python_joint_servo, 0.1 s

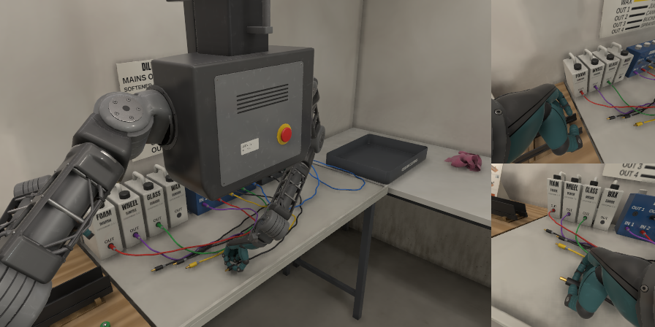R joints 28 45 -121 114 -43 -63 138, 149 -84 9, -2 40 -92, 100 2 -1, 0, tips 19 35 105, 19 57 107, 6 44 69, -10 40 61. L joints -50 51 24 141 60 -57 29, 300 274 249, -20 -41 -89, -98 8 18, 11, tips 17 -29 106, 17 -66 108, 7 -43 74, -10 -40 66. Torso joints 545. Base. Camera -588 515 789, 68 -62 -39, -69 -73 -3
right.servo_j([0.488, 0.792, -2.107, 1.986, -0.744, -1.098, 2.416])
right.gripper.move(0.000)
right.move_thumb(0.019, 0.035, 0.105)
right.move_index(0.019, 0.057, 0.107)
right.move_middle(0.006, 0.044, 0.069)
right.move_ring(-0.010, 0.040, 0.061)
left.servo_j([-0.868, 0.893, 0.425, 2.461, 1.053, -0.993, 0.513])
left.gripper.move(0.011)
left.move_thumb(0.017, -0.029, 0.106)
left.move_index(0.017, -0.066, 0.108)
left.move_middle(0.007, -0.043, 0.074)
left.move_ring(-0.010, -0.040, 0.066)
torso.move(0.545)
base.move(0.000, 0.000, 0.000)

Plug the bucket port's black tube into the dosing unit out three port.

right.servo_j([0.497, 0.855, -2.101, 2.094, -0.751, -1.161, 2.434])
right.move_thumb(0.019, 0.044, 0.100)
right.move_index(0.021, 0.046, 0.101)
right.move_middle(0.006, 0.044, 0.066)
right.move_ring(-0.010, 0.041, 0.058)
left.servo_j([-0.867, 0.893, 0.420, 2.458, 1.050, -0.990, 0.512])
left.move_thumb(0.016, -0.029, 0.106)
left.move_index(0.017, -0.065, 0.108)
left.move_middle(0.007, -0.044, 0.073)
left.move_ring(-0.010, -0.040, 0.065)
torso.move(0.547)
